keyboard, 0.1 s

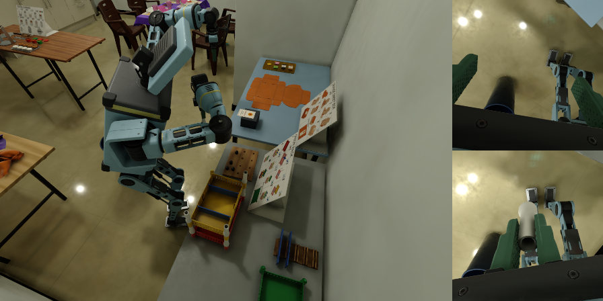R -130 768 940, 0 100 0, 27 0 -96, 18. L -77 588 1295, 0 100 0, 12 0 -99, 110. Base. Camera 1070, 0 75 66, 100 0 0

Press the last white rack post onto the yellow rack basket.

R> x17 B 1 -15 0.0
